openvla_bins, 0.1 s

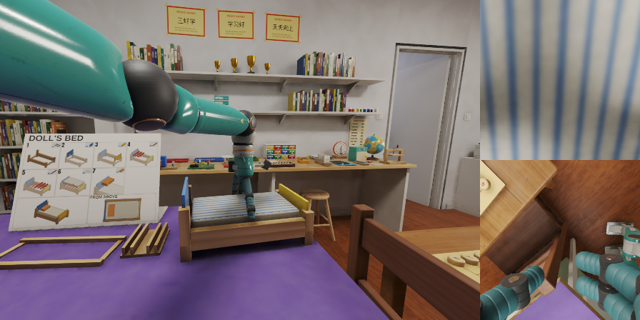R 392 14 -35, 5 97 22, -56 21 -80, 25, tips 0 -22 145, 12 21 146, -12 21 147. L 10 132 577, 1 99 15, 21 14 -97, 126, tips 0 89 137, 12 -87 138, -12 -88 138. Base. Head 34 9. Camera 1078, 0 -99 -15

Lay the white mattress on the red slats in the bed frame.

128 128 128 128 128 128 51 128 128 128 128 128 128 128 128 128 128 129 128 128 128 128 255 128 128 128 128 128 128 128 128 128 128 128 128 128 128
